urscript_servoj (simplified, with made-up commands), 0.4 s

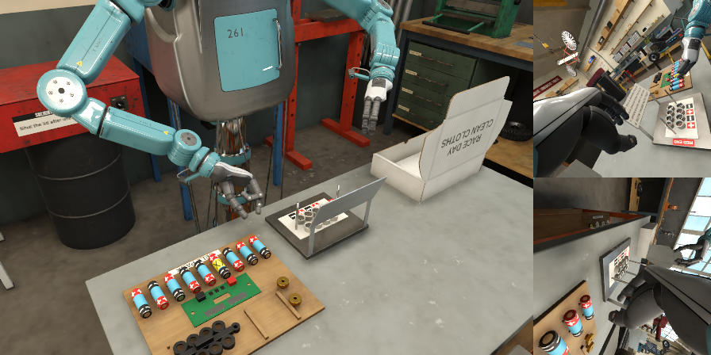R joints 16 55 -71 110 -38 -23 13, 372 -187 953, 81 -12 -58, 8 99 -8, 12, tips 15 28 125, 15 65 126, 6 44 74. L joints 30 62 -56 115 68 -22 -12, 415 164 1084, 24 -31 -92, -56 73 -39, 30, tips 15 -24 124, 24 -69 125, 6 -69 125. Torso joints 516. Base. Camera 994 -622 1557, -66 51 -55, 61 79 0
right: servoj([0.2768, 0.9571, -1.2383, 1.9167, -0.6658, -0.3968, 0.2324])
right: rq_move(223)
right: set_thumb([0.015, 0.028, 0.125])
right: set_index([0.015, 0.065, 0.126])
right: set_middle([0.006, 0.044, 0.074])
left: servoj([0.5241, 1.0768, -0.9719, 2.0132, 1.1918, -0.3843, -0.2149])
left: rq_move(175)
left: set_thumb([0.015, -0.024, 0.124])
left: set_index([0.024, -0.069, 0.125])
left: set_middle([0.006, -0.069, 0.125])
set_torso([0.516])
set_base([0.000, 0.000, 0.0000])

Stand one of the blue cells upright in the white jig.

right: servoj([0.2907, 0.9514, -1.2596, 1.8925, -0.6672, -0.3947, 0.1963])
right: set_thumb([0.015, 0.027, 0.124])
right: set_index([0.015, 0.066, 0.126])
left: servoj([0.5242, 1.0768, -0.9721, 2.0131, 1.1929, -0.3839, -0.2158])
